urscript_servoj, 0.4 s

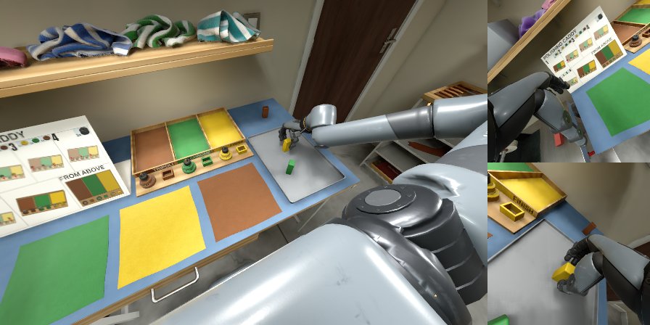R joints 37 108 -74 120 43 -21 64, 503 -435 879, 0 1 -100, 100 -2 0, 43, tips 17 17 124, 26 76 125, 6 77 125, -13 40 67. L joints -42 61 71 122 91 -86 -4, 320 567 1106, 1 0 -100, -100 1 -1, 96, tips 17 13 122, 29 -106 123, 6 -107 125, -18 -107 121. Torso joints 643. Base. Head -26 52. Camera 118 -33 1391, 56 -27 -78, -44 -90 0
servoj([0.6428, 1.8777, -1.2860, 2.0923, 0.7516, -0.3695, 1.1189]) # right
rq_move(140) # right
set_thumb([0.017, 0.017, 0.124]) # right
set_index([0.026, 0.076, 0.125]) # right
set_middle([0.006, 0.077, 0.125]) # right
set_ring([-0.013, 0.040, 0.067]) # right
servoj([-0.7365, 1.0570, 1.2402, 2.1324, 1.5939, -1.5039, -0.0621]) # left
rq_move(0) # left
set_thumb([0.017, 0.013, 0.122]) # left
set_index([0.029, -0.106, 0.123]) # left
set_middle([0.006, -0.107, 0.125]) # left
set_ring([-0.018, -0.107, 0.121]) # left
set_torso([0.643])
set_base([0.000, 0.000, 0.0000])
set_head([-0.4518, 0.9023])

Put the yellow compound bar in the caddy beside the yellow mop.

servoj([0.6342, 1.8683, -1.2875, 2.0850, 0.7247, -0.3663, 1.1407]) # right
rq_move(143) # right
set_thumb([0.017, 0.018, 0.124]) # right
set_index([0.026, 0.075, 0.125]) # right
set_middle([0.006, 0.075, 0.125]) # right
set_ring([-0.013, 0.040, 0.066]) # right
set_base([0.000, 0.000, -0.0003])
set_head([-0.4491, 0.9014])
